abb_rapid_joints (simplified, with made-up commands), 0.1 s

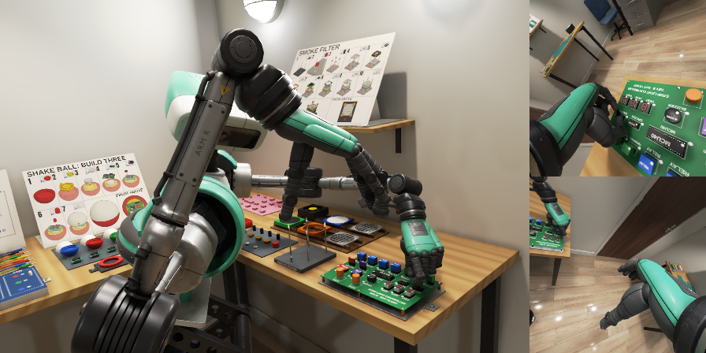R joints -46 77 126 117 104 -114 17, 299 -434 327, 0 -1 -100, 100 0 0, 96, tips 15 -12 123, 21 106 124, 4 106 125, -13 107 122, -28 104 102. L joints 96 8 -78 69 102 -66 -41, 545 -139 39, 0 -3 -100, 11 99 -3, 5, tips 18 -32 107, 18 -60 108, 6 -45 64, -10 -42 58, -22 -41 52. Torso joints 137. Base. Camera 190 -928 486, 5 98 -21, 99 -7 -9
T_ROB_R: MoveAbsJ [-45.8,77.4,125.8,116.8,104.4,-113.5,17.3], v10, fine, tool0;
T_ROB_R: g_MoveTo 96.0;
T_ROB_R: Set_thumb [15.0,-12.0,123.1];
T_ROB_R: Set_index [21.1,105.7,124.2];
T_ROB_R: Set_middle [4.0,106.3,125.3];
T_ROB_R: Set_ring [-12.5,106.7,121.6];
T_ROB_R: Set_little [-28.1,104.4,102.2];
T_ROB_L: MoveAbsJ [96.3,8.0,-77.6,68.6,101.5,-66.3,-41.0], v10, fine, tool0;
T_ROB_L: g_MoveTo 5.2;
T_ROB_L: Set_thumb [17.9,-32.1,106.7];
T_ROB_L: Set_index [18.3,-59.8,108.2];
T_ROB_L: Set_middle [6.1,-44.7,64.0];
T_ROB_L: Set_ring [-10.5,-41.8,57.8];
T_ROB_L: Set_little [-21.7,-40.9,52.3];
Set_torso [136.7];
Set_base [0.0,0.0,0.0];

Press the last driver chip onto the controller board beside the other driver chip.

T_ROB_L: MoveAbsJ [97.1,7.9,-76.9,68.6,101.8,-67.1,-40.6], v50, fine, tool0;
T_ROB_L: g_MoveTo 0.0;
T_ROB_L: Set_thumb [18.2,-35.2,104.7];
T_ROB_L: Set_index [19.2,-55.0,105.9];
T_ROB_L: Set_middle [6.1,-44.7,63.9];
T_ROB_L: Set_ring [-10.6,-41.9,57.7];
T_ROB_L: Set_little [-21.3,-41.0,52.2];
Set_base [-0.1,0.1,0.0];
